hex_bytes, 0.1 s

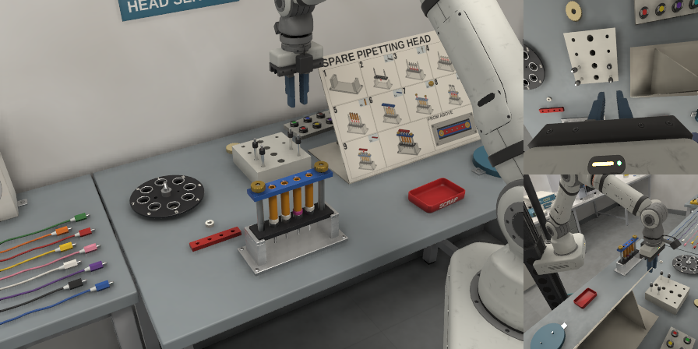R 52 471 1079, 0 100 0, 90 0 44, 21. Base. Camera 665, -3 52 85, 100 6 0

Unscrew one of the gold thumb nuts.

79D7CC706801809855C8F800800800
